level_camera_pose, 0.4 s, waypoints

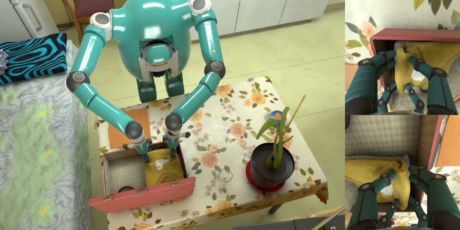R -179 1207 570, 12 99 0, -20 2 98, 27, tips 0 -24 146, 12 20 146, -12 21 147. L -72 1207 590, -11 99 -5, 18 -3 -98, 28, tips 0 23 145, 12 -22 147, -12 -22 146. Base. Camera 1290, -4 84 55, 100 5 0
R455802392512599500480502598027t500500500i500500500m500500500 L482802397489599495518497402028t500500500i500500500m500500500 B500500500

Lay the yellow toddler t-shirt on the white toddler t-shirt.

R454795396512599502481500598029i500505501m500502500 L481795401489599496518498402017t500495499i500505499m500505499
